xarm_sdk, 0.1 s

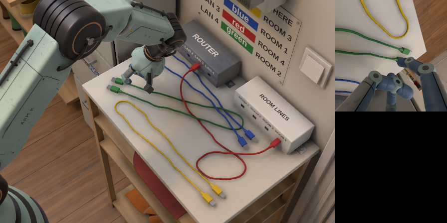R 442 285 63, -26 31 -91, -55 73 40, 33, tips 0 28 102, 19 11 147, -20 11 146. Base. Camera 156 -559 1149, 24 53 -82, 91 -42 0
arm.set_servo_cartesian([442.4, 284.7, 62.5, 156.2, -0.8, -142.5])
arm.set_gripper_position(197)
arm.move_thumb(0.0, 28.2, 102.5)
arm.move_index(19.3, 11.2, 147.1)
arm.move_middle(-19.6, 11.4, 146.4)
base.move(0.0, 0.0, 0.0)

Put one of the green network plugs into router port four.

arm.set_servo_cartesian([425.2, 315.3, 60.6, 155.1, -0.7, -136.5])
arm.set_gripper_position(194)
arm.move_thumb(0.0, 28.1, 102.0)
arm.move_index(18.8, 11.6, 147.2)
arm.move_middle(-19.3, 11.2, 146.2)
